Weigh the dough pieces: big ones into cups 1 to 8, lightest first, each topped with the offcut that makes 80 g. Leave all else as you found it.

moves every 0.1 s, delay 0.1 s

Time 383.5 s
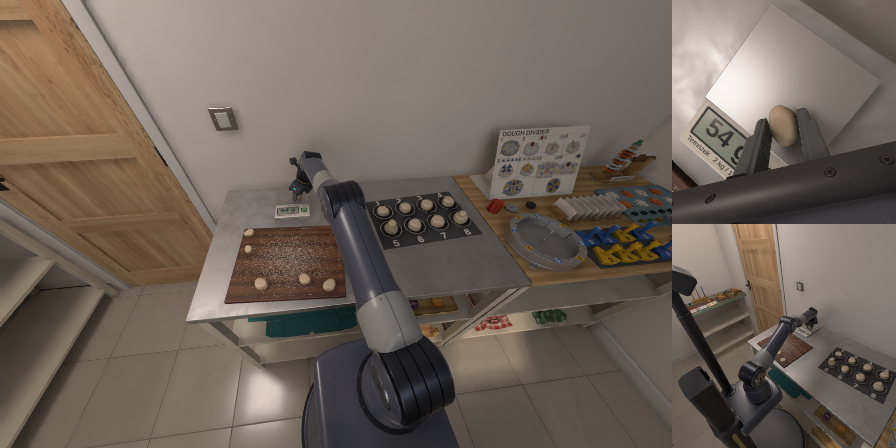C549 R456669437463591521551500586029e505594347 E490548

hold
R504486499
R510473499
R525469498501501500500
R541475497500503500500
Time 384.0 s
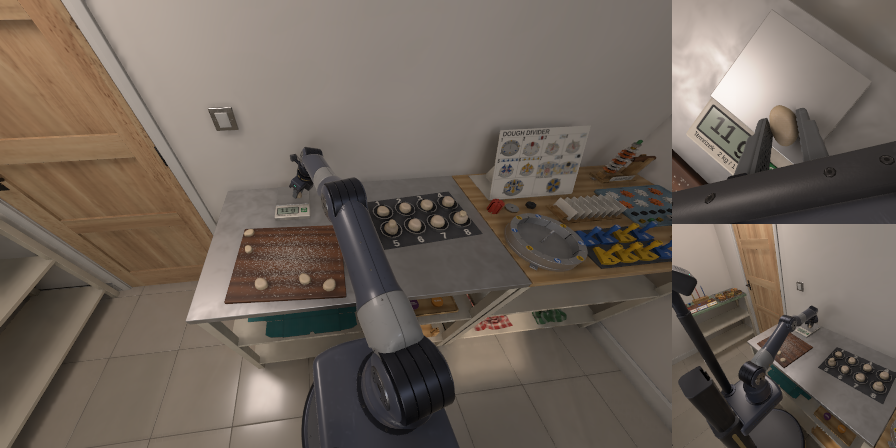C549 R458663437464591521551500586028e506590346 E490548

R551483498500508500500
R555491498500513500500
R554496498500516500500
R555499498500518500500
R555500498500518500500
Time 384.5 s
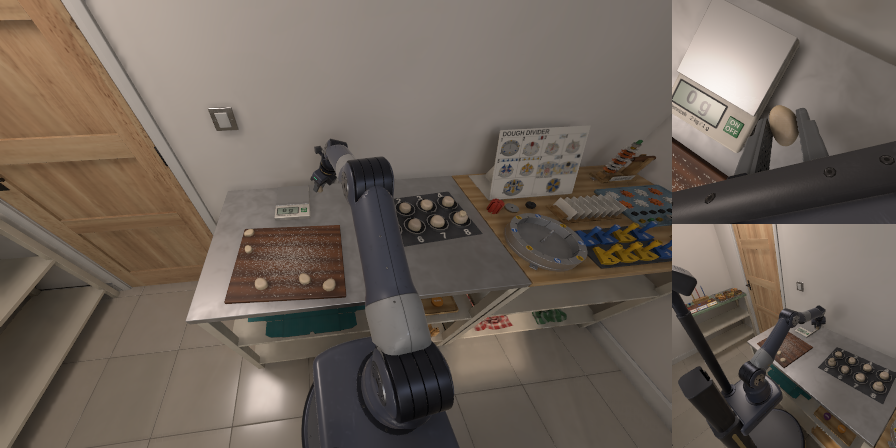C549 R486655436469590529568500573028e521571341 E490548

R555499498500519500500
R554499498500519500500
R555499498500519499500
R554499498500518499500
R554499498500518500500
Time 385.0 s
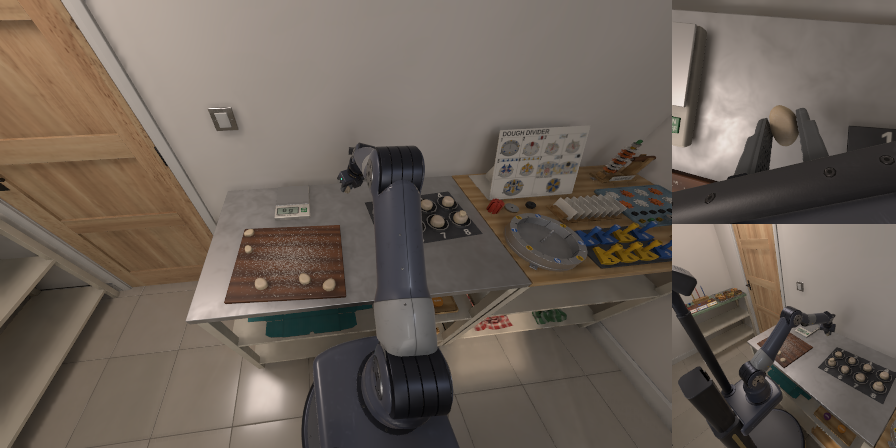C549 R513656436480591537588500547028e530565338 E490548

R555500497500519500500
R555499497500519500500
R555499497500519500500
R554499497500518499500
R554499497500518499500
